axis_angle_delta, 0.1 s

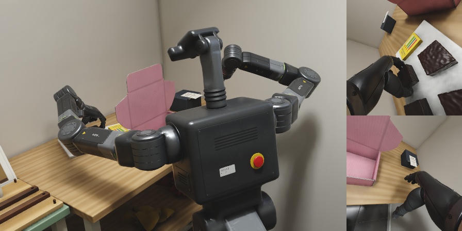R 448 -231 143, 0 0 -100, 100 0 0, 96, tips 15 -12 123, 21 106 124, 4 106 125, -13 107 122, -28 104 102. L 706 244 31, 29 4 -96, -15 99 0, 65, tips 15 -8 124, 24 -88 126, 6 -87 125, -10 -40 66, -21 -39 59. Base. Camera -907 560 701, 85 -37 -37, -42 -90 -8

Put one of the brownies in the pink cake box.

right position: 0.0 0.0 0.0; rotation: -0.33 -0.94 -0.13 0.1
left position: 0.0 0.0 -0.1; rotation: -0.31 -0.55 0.77 0.3; gripper: 5.5; thumb: 0.0 -0.6 0.0; index: 0.0 0.5 0.0; middle: 0.0 0.6 0.0; ring: 0.0 0.0 0.0; little: 0.0 0.0 0.0
base: 0.0 0.0 0.0
